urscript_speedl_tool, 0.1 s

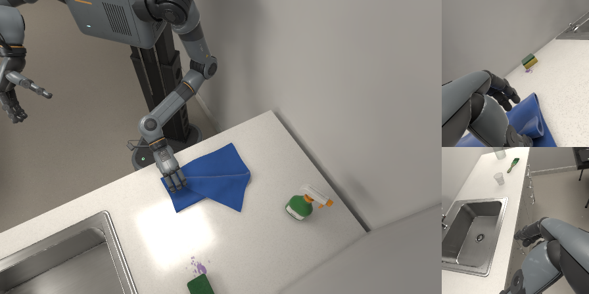R -517 627 465, 57 65 -51, -82 41 -40, 96, tips 17 -13 122, 29 106 124, 6 107 125, -18 107 121. L -152 930 357, 21 92 -34, -48 39 78, 53, tips 17 -11 123, 27 -82 125, 6 -79 124, -16 -80 121. Camera 1890, 2 88 48, 100 -3 0

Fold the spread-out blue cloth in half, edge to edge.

speedl(in_tool([0.000, 0.000, 0.000, 0.00, 0.00, 0.00]), a=5) # right
rq_move(0) # right
set_thumb([0.000, 0.000, 0.000]) # right
set_index([0.000, 0.000, 0.000]) # right
set_middle([0.000, 0.000, 0.000]) # right
set_ring([0.000, 0.000, 0.000]) # right
speedl(in_tool([-0.057, -0.096, -0.090, -0.08, 0.02, 0.02]), a=5) # left
rq_move(114) # left
set_thumb([0.000, 0.000, 0.000]) # left
set_index([0.000, 0.000, 0.000]) # left
set_middle([0.000, 0.000, 0.000]) # left
set_ring([0.000, 0.000, 0.000]) # left
